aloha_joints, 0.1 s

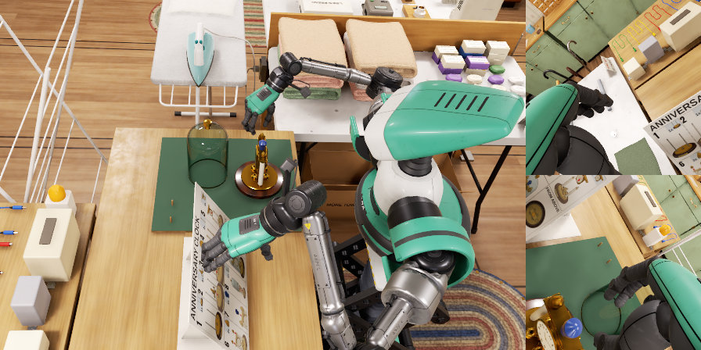R joints 134 116 -116 125 94 -72 -24, 356 -394 260, 3 -4 -100, 82 57 0, 38, tips 15 21 125, 24 73 126, 6 73 126, -10 40 66, -22 39 60. L joints 89 54 -36 113 74 -114 45, 435 240 492, 0 0 -100, -100 0 0, 96, tips 15 12 123, 21 -106 124, 4 -106 125, -13 -107 122, -28 -104 102. Torso joints 294. Base. Camera 473 801 1336, -8 -67 -73, -100 4 7
[1.555, 0.936, -0.629, 1.981, 1.285, -1.996, 0.782, 1.00, 0.015, 0.012, 0.123, 0.021, -0.106, 0.124, 0.004, -0.106, 0.125, -0.013, -0.107, 0.122, -0.028, -0.104, 0.102, 2.332, 2.026, -2.028, 2.186, 1.641, -1.257, -0.411, 0.39, 0.015, 0.021, 0.125, 0.024, 0.073, 0.126, 0.006, 0.073, 0.126, -0.010, 0.040, 0.066, -0.022, 0.039, 0.060, 0.294, 0.000, 0.000, 0.000]

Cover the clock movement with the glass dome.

[1.554, 0.936, -0.630, 1.980, 1.285, -1.995, 0.781, 1.00, 0.015, 0.012, 0.123, 0.021, -0.106, 0.124, 0.004, -0.106, 0.125, -0.013, -0.107, 0.122, -0.028, -0.104, 0.102, 2.362, 1.794, -2.069, 1.955, 1.827, -1.241, -0.573, 0.39, 0.015, 0.020, 0.125, 0.024, 0.073, 0.126, 0.006, 0.073, 0.126, -0.010, 0.040, 0.066, -0.021, 0.039, 0.060, 0.294, 0.000, 0.000, 0.000]
